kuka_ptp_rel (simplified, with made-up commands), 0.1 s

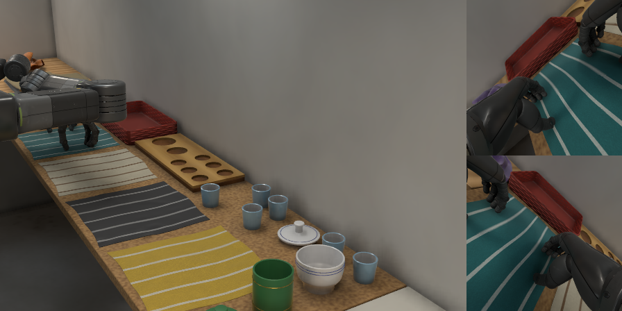R joints 97 4 -93 98 -132 92 -78, 496 92 17, 0 5 -100, 99 -11 0, 50, tips 15 14 124, 21 80 126, 4 79 125, -12 80 122, -28 82 109. L joints 74 63 -63 106 72 -59 16, 544 261 16, -2 -5 -100, -89 45 0, 50, tips 15 -15 124, 21 -79 125, 4 -79 125, -12 -80 122, -27 -82 109. Torso joints 165. Base. Camera -380 -1375 602, 68 65 -35, 69 -72 0

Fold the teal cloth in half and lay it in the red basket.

R: PTP_REL {A1 -0.17, A2 -0.01, A3 -0.18, A4 -0.06, A5 -0.19, A6 -0.15, A7 0.08}
R: GRIP(50.0)
L: PTP_REL {A1 -0.23, A2 -0.02, A3 -0.07, A4 -0.06, A5 -0.17, A6 0.25, A7 -0.01}
L: GRIP(49.8)
